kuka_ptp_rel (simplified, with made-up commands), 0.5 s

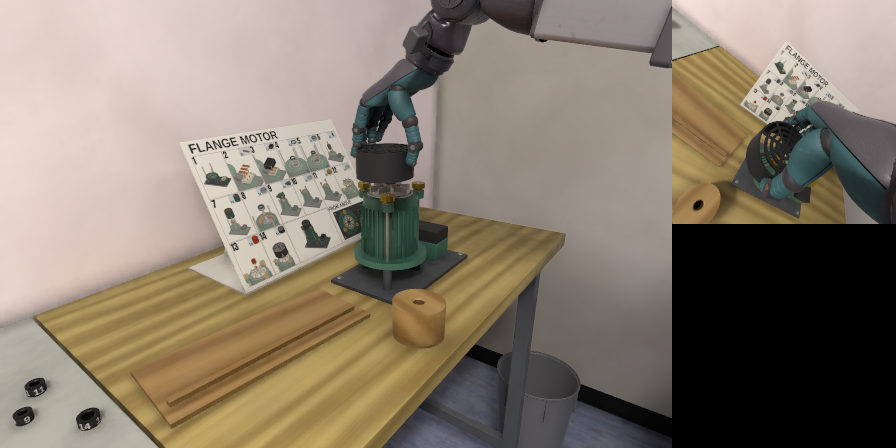R joints 5 101 95 0 -64 1, 723 -45 1078, 0 1 -100, 99 -10 0, 82, tips 15 1 123, 22 100 120, 4 97 123, -13 95 120, -28 94 102. Torso joints 667. Base. Camera 387 511 1194, 58 -74 -33, -80 -60 -4

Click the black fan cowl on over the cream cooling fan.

PTP_REL {A1 7.36, A2 -1.81, A3 47.0, A4 6.47, A5 1.59, A6 -10.44}
GRIP(67.2)
